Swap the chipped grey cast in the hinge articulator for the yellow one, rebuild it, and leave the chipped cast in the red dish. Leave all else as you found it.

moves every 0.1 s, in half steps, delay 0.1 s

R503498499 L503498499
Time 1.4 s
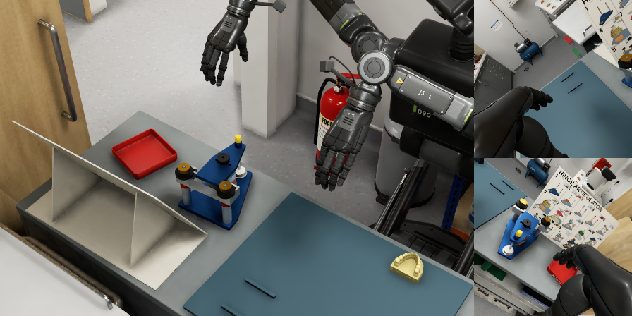C544 R488764613500600500440500420096t515488623i521606624m504606625r487607622l472604602e537739698 L543760523500600500560500580096t515512623i521394624m504394625r487393622l472396602e628731509

Rm500498500
Ri498500500m500481499r500489501l500498501
Ri496500500m500456485r500458494l502476507
Ri495500500m502445462r502437467l506446496
Rm502458456r503449447l507439468
Ri498500500m502482469r502476456l505461455
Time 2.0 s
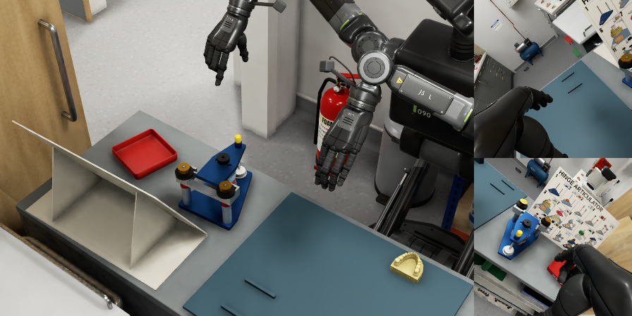C544 R488764613500600500440500420073t515488623i516605624m505548591r489543591l477550598e537739698 L543760523500600500560500580096t515512623i521394624m504394625r487393622l472396602e628731509

Rr501496479l501489465
Rm500499494l500501483
Rm500500495r500500498
Rr500501496l501500497 Lm500502500
Li498500500m500519499r500511501l500502501
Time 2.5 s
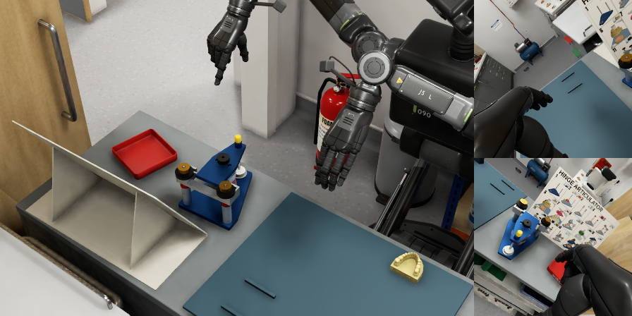C544 R488764613500600500440500420072t515488623i516605624m506544575r490540569l479539560e537739698 L543760523500600500560500580096t515512623i521394624m504394625r487393622l472396602e628731509

Rr500500498 Li496500500m500544485r500542494l502524507
Rr500500499 Li495500500m501555462r502564467l506554496
Lm502542456r503551448l507561468
Li498500500m502518469r502524456l504538454
Lm501504487r501504479l502512463
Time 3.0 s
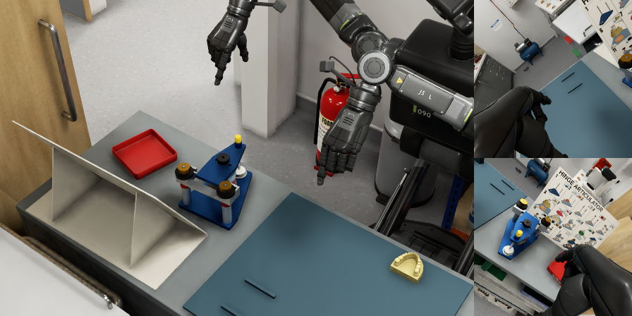C544 R488764613500600500440500420072t515488623i516605624m506544574r490540566l479539560e537739698 L543760523500600500560500580071t515512623i516396624m506456582r490460575l478462577e628731509

Lm500501494l500500483
Lm500500495r500499495l501500494
B500496500
Lr500500498 B500486500
Lr500500499 B500473500
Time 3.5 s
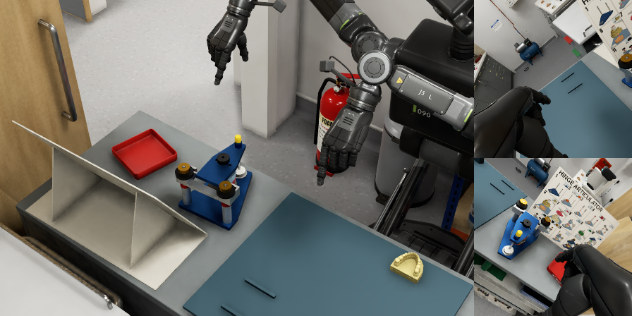C544 R487763614500600500440500420072t515488623i516605624m506544574r490540566l479539560e535739700 L542760523500600500560500580072t515512623i515394624m506456574r490460567l479461559e626731511

B500461500
B500455500
B500455499
B500459499
B500468500
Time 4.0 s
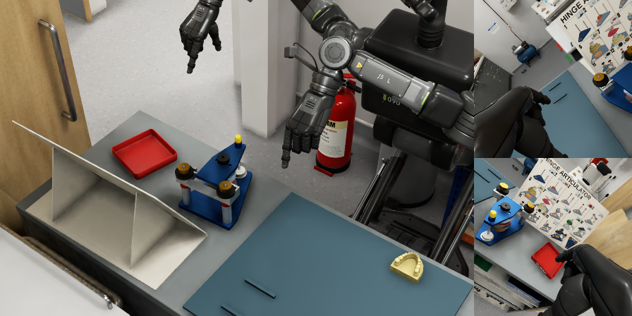C544 R467764630501600500440500420072t515488623i516605624m506544574r490540566l479539560e517739713 L522760539501600500560500580072t515512623i515394624m506456574r490460566l479461559e608731524

B500482500
hold
hold
hold
hold
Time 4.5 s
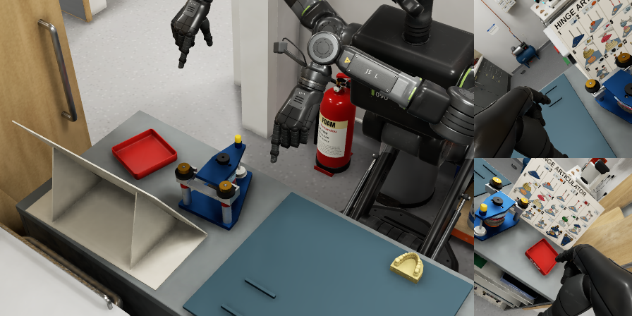C544 R466763631500600500440500420072t515488623i516605624m506544574r490540566l479539560e514739716 L521760539500600500560500580072t515512623i515394624m506456574r490460566l479461559e605731526

hold
hold
hold
hold
hold
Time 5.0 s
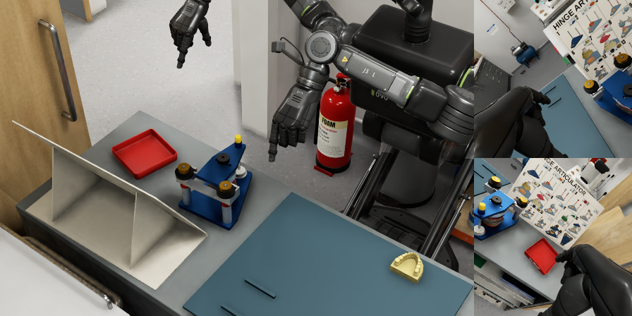C544 R465764632500600500440500420072t515488623i516605624m506544574r490540566l479539560e514739716 L519760541500600500560500580072t515512623i515394624m506456574r490460566l479461559e604731527

hold
hold
hold
R503500499498498499500
R503502497497494497500
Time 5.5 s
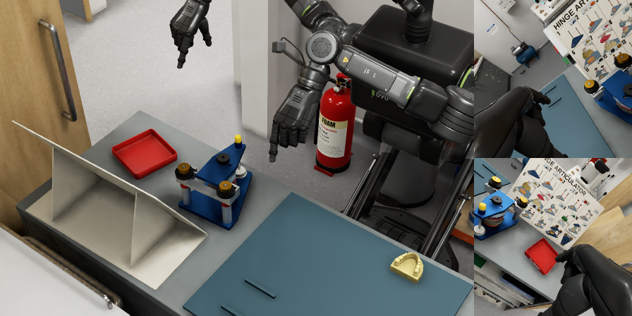C544 R465764632501600500440500420072t515488623i516605624m506544574r490540566l479539560e514740716 L519760541500600500560500580072t515512623i515394624m506456574r490460566l479461559e604731527

R504508495495490496500e487526501
R502514495493486495500e478538499 L503498499
R503518488492482492500e472548499
R506520481491476492500e465554491
R510522472489468491500e459560484
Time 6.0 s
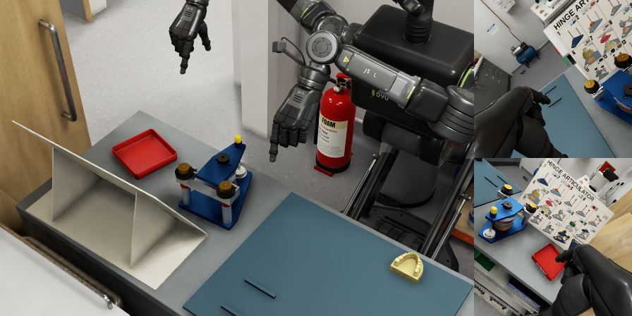C544 R465768629507600494452498412072t515488623i516605624m506544574r490540566l479539560e508749716 L519760541500600500560500580072t515512623i515394624m506456574r490460566l479461559e604731527

R514522463488462493500e454562476
R517518451487456494500e449562467
R525512439486450496500e442558453
R531504429487444499500e439548440
R538496423488440503500
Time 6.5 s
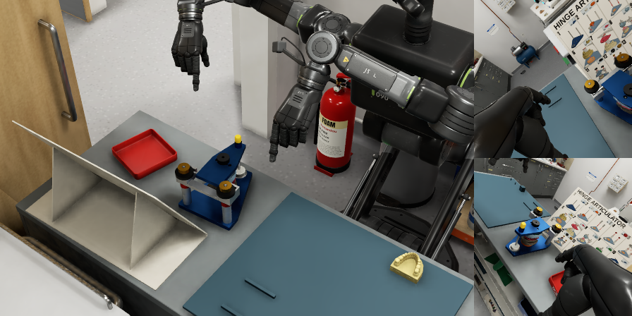C544 R470772616515598487489489401072t515488623i516605624m506544574r490540566l479539560e495764706 L519760541500600500560500580072t515512623i515394624m506456574r490460566l479461559e604731527

R543490421488438508500
R548480421488438512500e448506418 Le496500505
R553472423490438518500e453488418
R557462425493438521500e458470412
R559460430494442524500e465462415
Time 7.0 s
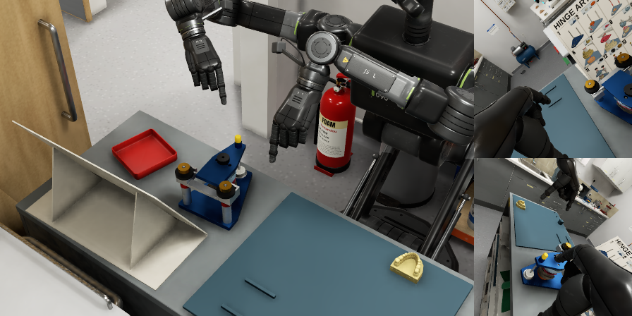C544 R482767596511599487543483411072t515488623i516605624m506544574r490540566l479539560e482764685 L519760540500600500560500580072t515512623i515394624m506456574r490460566l479461559e604731527

R555460443495448522500e477458427
R551460453497452523500e487452435 Le498496504
R547462462497458523500e493452442
R541468470499464522500e498454454
R535470476499470517500e502458461
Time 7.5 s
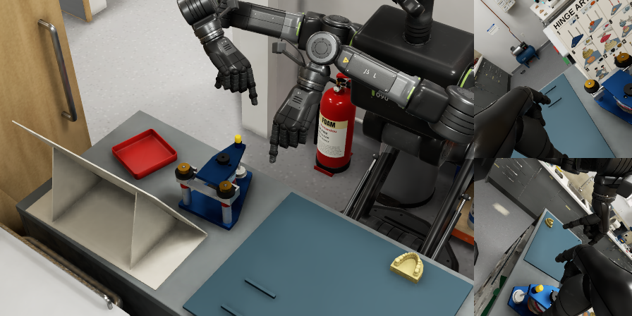C544 R493759584497599486577493437072t515488623i516605624m506544574r490540566l479539560e479752668 L519760540500600500560500580072t515512623i515394624m506456574r490460566l479461559e605731527

R528476482501478513500e504464471
R521482487500484511500e504476482
R514486493e503482488
R509494500501496503500
hold
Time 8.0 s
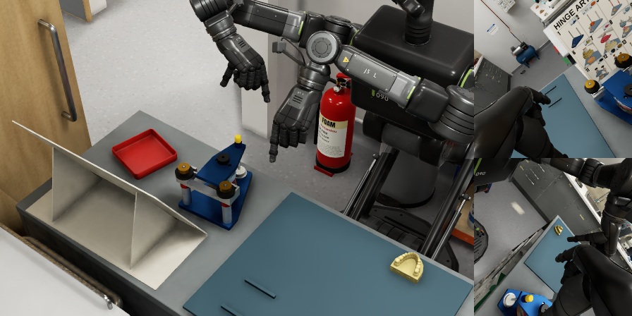C544 R497755581491599485585500447072t515488623i516605624m506544574r490540566l479539560e480746664 L519760540500600500560500580072t515512623i515394624m506456574r490460566l479461559e604731527

hold
R503498499
hold
R500502496t500505501i500496501 L504500500500502500500t500495501i500504501
R495516487506500496500t500510501i500490501 L505502502497508501500t500490501i500510501
R489530475512500492500t500512501i500489501 L507506503494516499500t500491502i500508502
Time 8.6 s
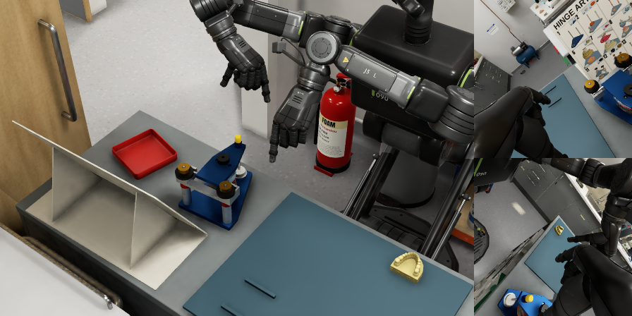C544 R496756581491599486585500447068t515491624i516603625m506544574r490540566l479539560e479747662 L520760540500600500561500579068t515509624i516397625m506456574r490460566l479461559e605731527

R483544464516500489500t500513500i500487500 L508508501492522499500t500476502i500523503m500500498r500500498l500499498
R478554460517500490500t500512500i500487500 L510512502492528499500t500497500i500502500m500501500r500500499l500499500
R478562460517502490500t500513500i500488500 L511514505490532498500t500485500i500516500m500500499r500500499l500500499
R483564464515502491500t500513500i500487500m500500499r500500499l500500499 L510516507490536498500t500509498i500490498m500500501r500500501l500500502
R487560475512500492500t500502500i500499500m500499500r500500499e498516471 L512516507487538499500i500493499
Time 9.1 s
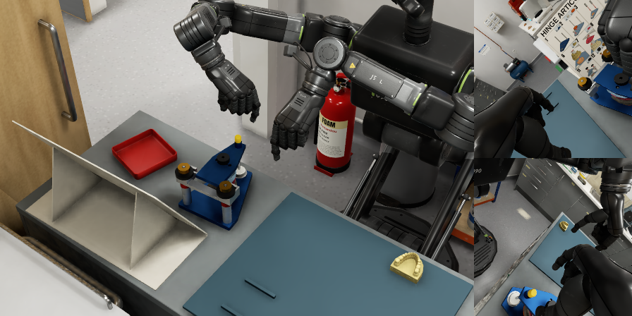C544 R491769572500600500584500446038t515510624i516582625m506544574r490540566l479539560e478750651 L521763541501600492577504563041t515492625i515416627m506457573r490460565l479461558e609734522

R494552484509500495500t500504500i500495500e499512482 L513518506487538499500t500510499l500500501
R499538493t500499500i500502500r500500501 L513518506487538499500
R503526499r500500501l500500501 L513518506488538497500
Rm500501500 L514518504488538497500
R504502502 L513518506490538498500
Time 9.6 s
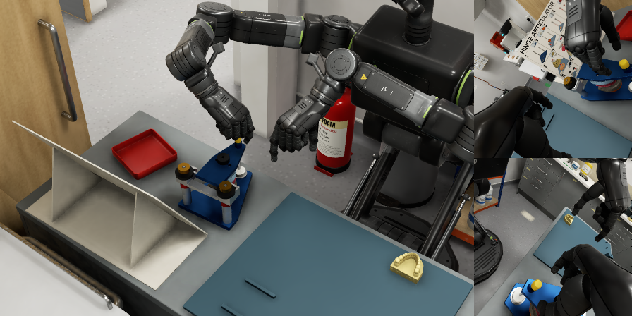C544 R490780570504600506584500446032t515514624i516580625m506543574r490540566l479539560e477753650 L523768542499598481594508533055t515501624i515406626m506456574r490460566l478461560e614739517

L514518504489538500500
L514518504487538499500
L514518504487538499500
L513518506488538497500
L513518506488538497500
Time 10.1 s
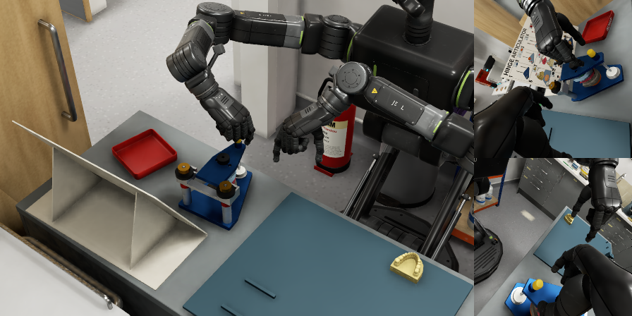C544 R490780570504600505584500446033t515514624i516580625m506544574r490540567l479539560e477753650 L526773542492596472600508500056t515501624i515406626m506456574r490460566l478461560e619745513

L514518504488538497500e521516487
L514518504489538500500
L514518504489538500500
L512516503490536498500
L512514503490532498500
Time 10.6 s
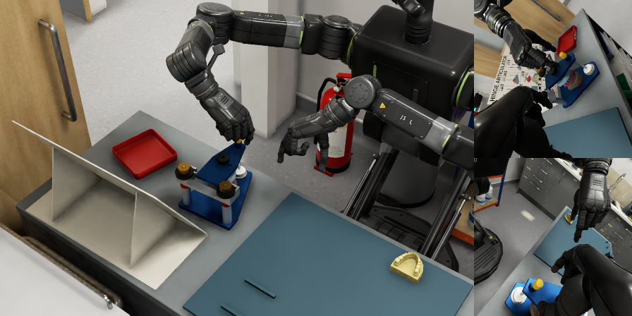C544 R490780570504600505584500446033t515514624i516580625m506544574r490540567l479539560e477753650 L528778543484593466594505466056t515501624i515406626m506456574r490460566l478461560e624750510

L510512502492528499500
L509510504494522499500
L508506501494516499500
L506504501496512500500
hold
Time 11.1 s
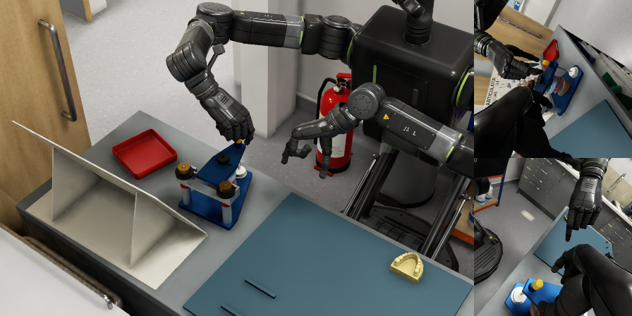C544 R490780570504600505584500446033t515514624i516580625m506544574r490540567l479539560e477753650 L529781544478591464585500448056t515501624i515406626m506456574r490460566l478461560e626753509

hold
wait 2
L504498502
R504496500 L505496502
R506494501
hold
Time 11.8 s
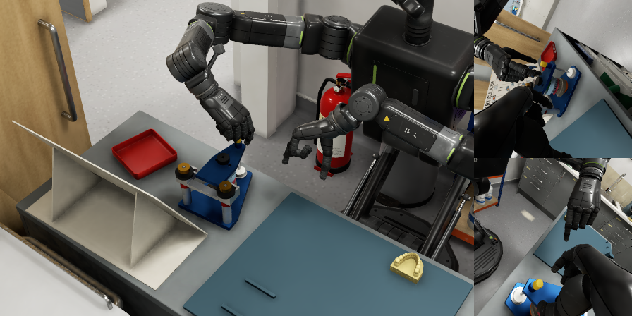C544 R490780570504600505584500446033t515514624i516580625m506544574r490540567l479539560e477753650 L529781544477590464585500447056t515501624i515406626m506456574r490460566l478461560e626753509

L504498500
R502498501
hold
R502506501
R502520501
R503536503
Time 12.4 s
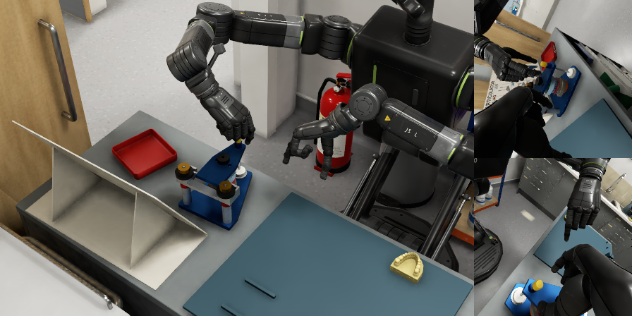C544 R490781570504600505584500446033t515514624i516580625m506544574r490540567l479539560e477754650 L530781544477590464585500447056t515501624i515406626m506456574r490460566l478461560e626753509

R502546505
R504546506
R505538502
R504524502502500501500
hold
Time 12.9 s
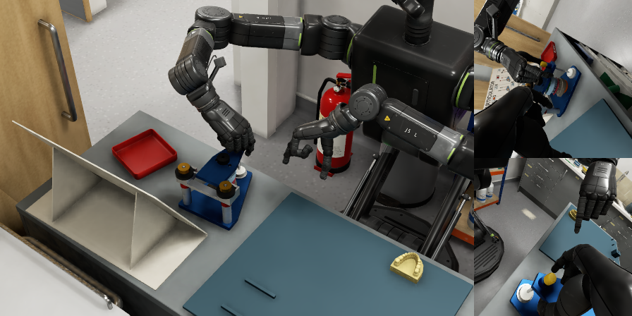C544 R490792570504600506584500446033t515514624i516580625m506544574r490540567l479539560e476759652 L530781544477591464584500447056t515501624i515406626m506456574r490460566l478461560e626753509

R504500502500500500500
hold
hold
Rt500502500i500498500
R503498499t500505500i500495500
hold
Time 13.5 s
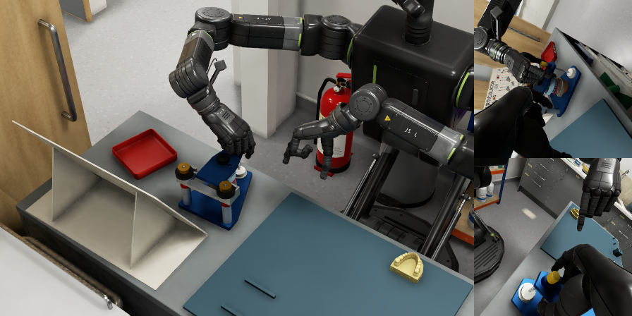C544 R490792571504600506584500446032t515514624i516579625m506544574r490540567l479539560e476759652 L530781544477590464585500447056t515501624i515406626m506456574r490460566l478461560e626753509

Rt500505500i500495500
Rt500504500i500496500
Rt500504500i500496500
Rt499498500i499496500
Rt500501500i499500500
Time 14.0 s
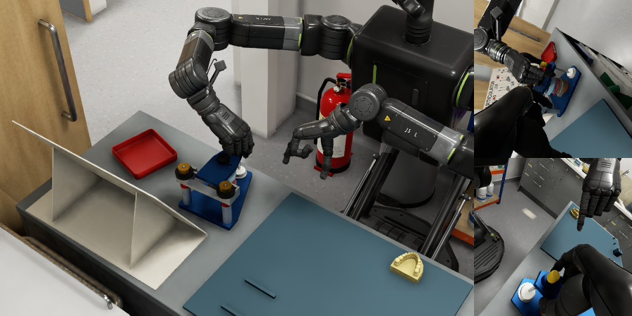C544 R490792571504600506584500446024t515519625i516573625m506544574r490540567l479539560e476759652 L530781544477590464585500447056t515501624i515406626m506456574r490460566l478461560e626753509

Rt500508499i500494499m500500499r500500498l500500499
Rt501513498i501490498m500500497r500500497l501500497
hold
R502488501t500512498i501489498m500500497r500500497l501501497e502488501
R502478501497500501500i501488498m500500497r500500497l501500497
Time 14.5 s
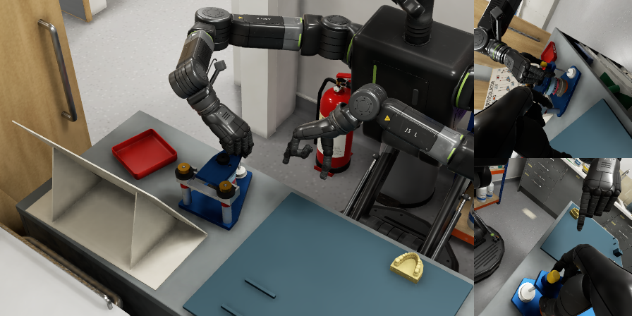C544 R490792571504600506584500446022t515521624i515572625m506544572r490540564l479539557e476758652 L530781544477590464584500447056t515501624i515406626m506456574r490460566l478461560e626753509

R503464499497500503500t500512498m500500497r500500497
R502456496496500505500t501513497i502487497m500500497r500500497l500500498
R500448491494500504500m500500497r500500497l500500498
R495444487494500504500t501514497m500500497l500500498
R494444484494500504500t500517496i501485496m500500497r500501498l500501498
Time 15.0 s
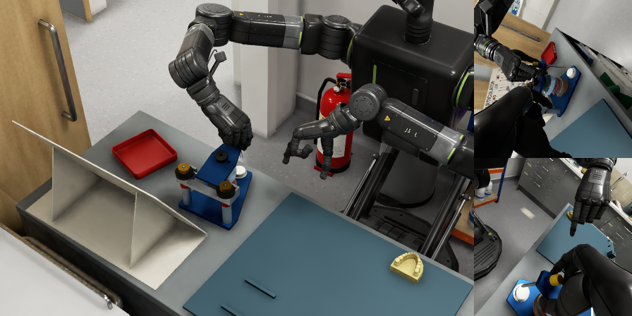C544 R489783569502600502584500446022t516521624i516571625m506544567r490540559l479540554e477754651 L530781544477590464585500447056t515501624i515406626m506456574r490460566l478461560e626753509

R491446481493500506500t499519495i501483495m500500497
R488450477493500506500t500522495i502481495m500501498r500501498l500501499
R485454474494500504500t500524494i503479494r499501499l500501499
R483456469494500504500t499525493i502478493e510476467
R482462466493500506500r500501499l500501499e511476465
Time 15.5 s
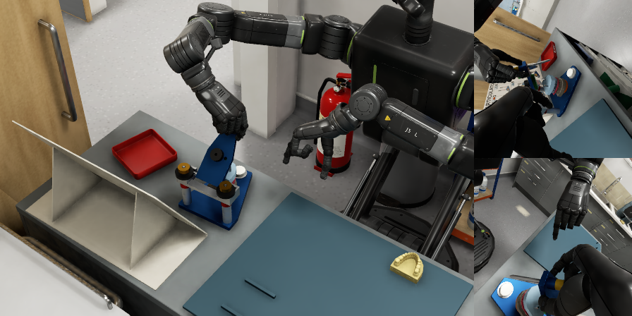C544 R486771564498600497584500446021t517522624i517570625m506545563r490541557l478541552e479749644 L530781544477590464585500447056t515501624i515406626m506456574r490460566l478461560e626753509

R481466463493500506500t500524493r500502499e512476462
R479472463493500506500 L502500501
R476478459494500504500 L486496507500500500500
R476482459494500504500 L469498515
R475488458494500504500 L452498525
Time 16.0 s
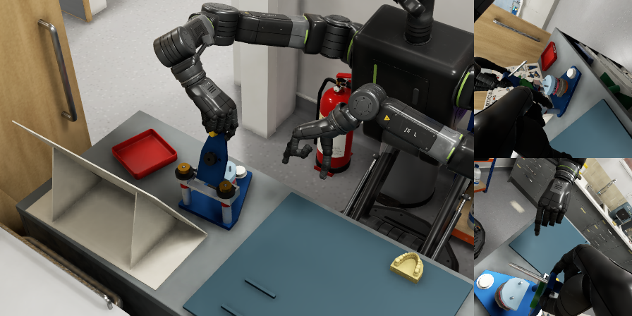C544 R480764554495600492584500446020t516522624i515570625m506545563r490543556l478542551e482745633 L528781545477591464584500447056t515501624i515406626m506456574r490460566l478461560e623753510

R475492456493500506500 L440498533
R475498456493500506500 L426498540500500500500e423488536
R478502460494500504500 L415498544e417488545
R481504468496500505500 L407500547e411490555
R488504477 L405498548
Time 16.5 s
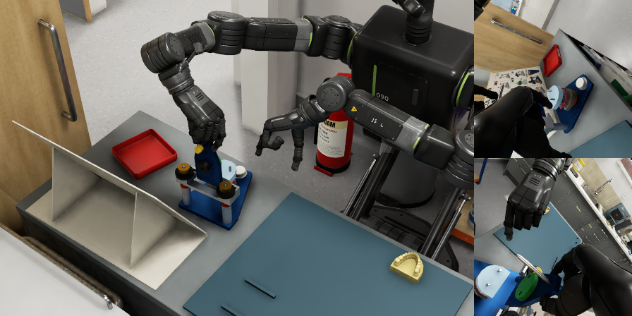C544 R473763543492599487585500447020t515523624i514570625m506545563r490543556l478542551e487743621 L509782554478591464585499447056t515501624i515406626m506456574r490460566l478461560e603750519

R494504489 L410502546e420496563
L419506541499502502500e433484564
L432516527e448492554
L447524512
L468532499
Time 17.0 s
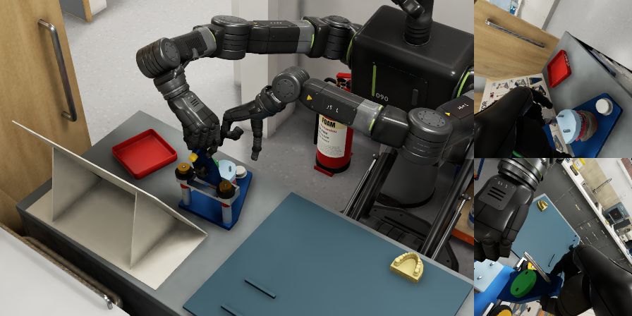C544 R471763541491599486585500447020t515523624i514570625m506545563r490543556l478542551e488743619 L488784563478591464584499446056t515501624i515406626m506456574r490460566l478461560e587749533

L484530493
L494518493
hold
R504500502
hold
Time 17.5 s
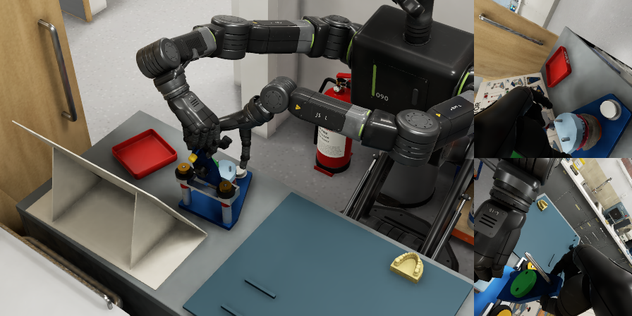C544 R471763541491599486585500447020t515523624i514570625m506545563r490543556l478542551e488743619 L484789562478591464584500446056t515501624i515406626m506456574r490460566l478461560e586752534

hold
L502508496
L500520491500498500500
L497530488
L495532487
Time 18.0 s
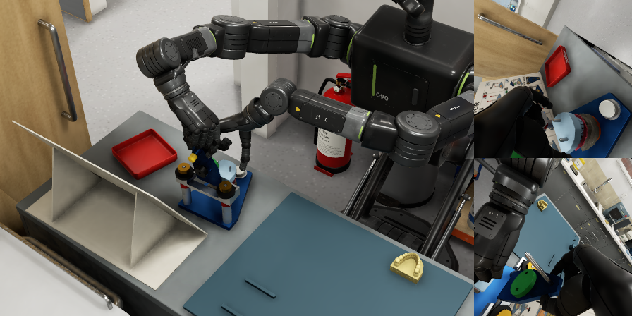C544 R471763541491599486584500447020t515523624i514570625m506545563r490543556l478542551e488743619 L484792561478591464585500447056t515501624i515406626m506456574r490460566l478461560e586754534

L496526489
L499518493
L499508497
hold
Rt500522494i504477493
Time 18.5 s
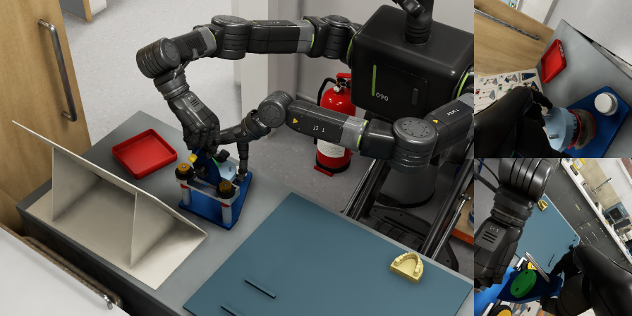C544 R471763541491599486585500447020t515523624i514570625m506545563r490543556l478542551e488743619 L482798559478591464585500447056t515501624i515406626m506456574r490460566l478461560e585757534

L504498500
hold
Lt500495500i500504500
hold
Lt500495500i500504500
Lt500495500i500504500
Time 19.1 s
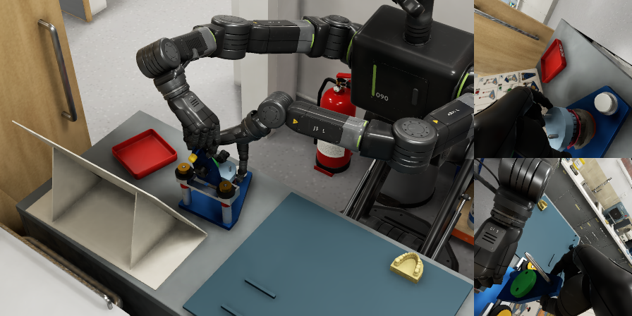C544 R471763541491599486584500446020t515523624i515570625m506545563r490543556l478542551e488743619 L483798559478591464585500447049t515497624i515409626m506456574r490460566l478461560e585757533

Lt500495500i500504500
Lt500495500i500504500
Lt500495500i500504500
Lt500496500i499500500
Li500504500
Lt500490500i500511500m500500497r500500497l501500498
Lt501484499i502518499
Lt501483499m500500497r500500497l501500497
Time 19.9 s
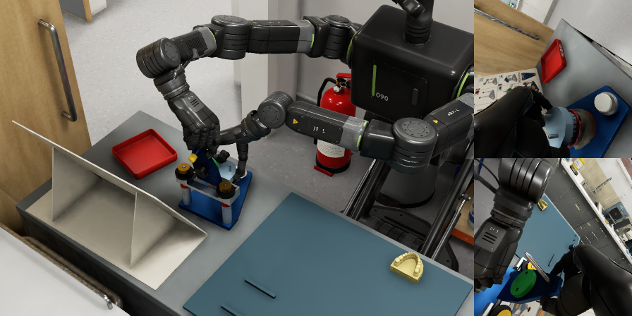C544 R471763541491599486584500446020t515523624i515570625m506545563r490543556l478542551e488743619 L483798559478591464585500447041t515491624i515414626m506456573r490460565l479461559e585757533

L502490501t501482498i501518498m500500497r500500497
L502478501m500500497r500500497l501500497
L510468498m500500497r500500497
L523466493m500500497r500500497l500500498
L540472483m500500497l500500498e533482471
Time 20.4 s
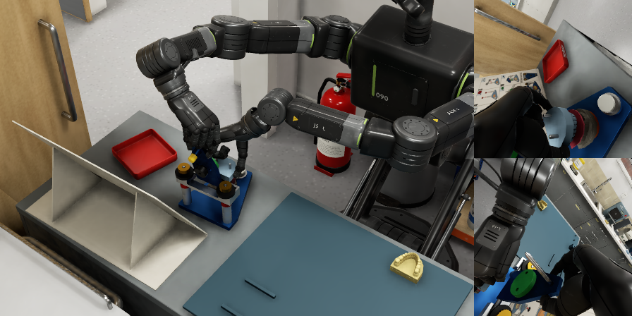C544 R471763541491599486584500446020t515523624i515570625m506545563r490543556l478542551e488743619 L483794558478591464585500447040t515490624i515415625m506456568r490460560l479461555e587755532

L558486473m500500497r500499497l500500498e548486455
L577500464500502500500e562498442
L591510457m500499498l500499499e579506434
L601514453e590508434
L607518451500502500500t500482498m500499498r499499499l500499499e597512438
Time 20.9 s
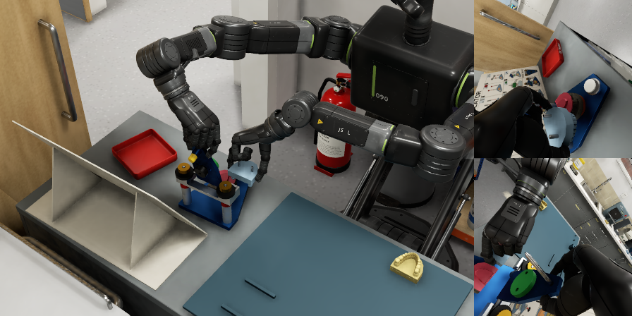C544 R471763541491599486584500446020t515523624i515570625m506545563r490543556l478542551e488743619 L500793550477590464584500446040t515490624i515415625m506456564r490460557l479460552e604754518

L609518450e604518443
L610520448501502498500e607522451
L608518449501502498500r500498499l500499499e609518460
L608520449501502498500e612518468
L602522451501502498500e611522476
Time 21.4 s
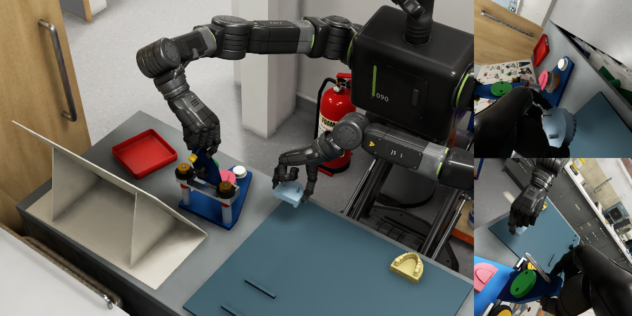C544 R471763541491599486584500446020t515523624i515570625m506545563r490543556l478542551e488743619 L527798537476590465583500444040t515490624i515415625m506455562r490458556l478459551e631758507

L594528456501502498500e603526484
L576536466e582528492
L552544477e556526496
L530542487
L513534495
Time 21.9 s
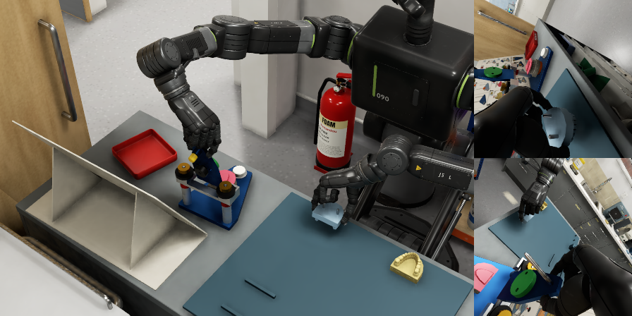C544 R471763541491599486584500446020t515523624i515570625m506545563r490543556l478542551e488743619 L546807528476591465583500444040t515490624i515415625m506455562r490457556l478459551e650764504

L504522500
hold
R504500502497500501500
hold
R504500502500500500500
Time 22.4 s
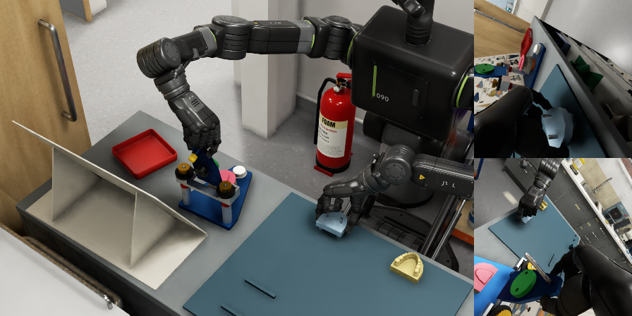C544 R471763541490598485584500446020t515523624i515570625m506545563r490543556l478542551e488743620 L547811528476591465583500444040t514490624i515415625m506455562r490457556l478459551e650766504

Lt501486499i502513499
Lt500495500i500504500
Rt502523494 L499500502499502502500t500501500i500499500
Lt500501500i500499500
L502498501500500500500t500501500i500498500
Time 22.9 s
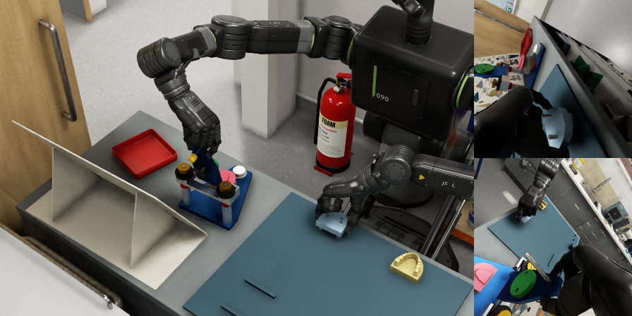C544 R471763541491599486584500446020t515523624i515570625m506545563r490543556l478542551e488743619 L546811528476590465582500443043t514493624i515414625m506455562r490457556l478459551e650766504

L502494501t500501500i500497500
L502486501t500505500i500495500m500501502r500501501l500501501
L505474509t500508500i500493500m500501506r500501502
L511458516r500502506l500501504
L508444526t501504500m500500506r500501504
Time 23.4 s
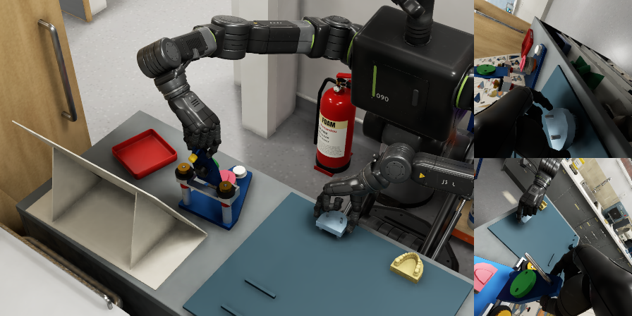C544 R471763541491599486584500446020t515522624i515570625m506545563r490543556l478542551e488743619 L547808529476591465582500443052t514499624i515407625m506456566r490458557l478459552e651764504

L499438532m500500506r500503504l501501506
L475444542r500502503
L453456547m500500503r500501503l501501504e434464506
L427474551e410468511
L412486551500498500500m500500501r500499502
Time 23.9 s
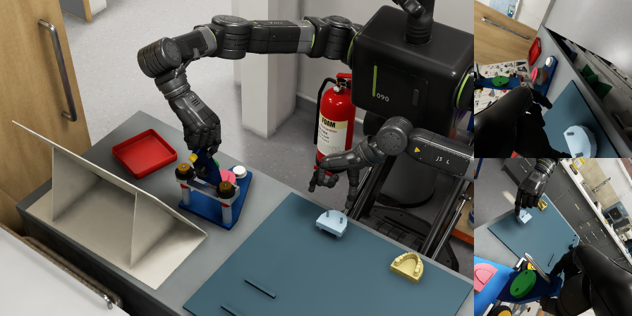C544 R472763541491599486584500446020t515522624i515570625m506545563r490543556l478542551e488743619 L541796538476591465582500443055t515501624i515406625m506456573r490461564l479461559e638756506

L403494552
L401494553
L400496554501498503500r500499501
L400496554e396490548
L401496553r500500501
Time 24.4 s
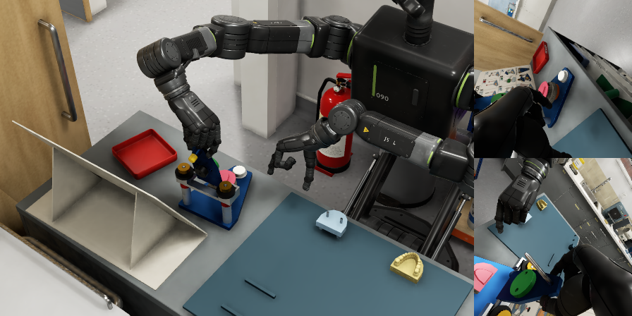C544 R471763541491599486584500446020t515522624i515570625m506545563r490543556l478542551e488743619 L516795551477591465583500445055t515501624i515406625m506456574r490460566l479461559e610753515

L401496551
L406500546499498502500
L413504540
L427514527
L443526515
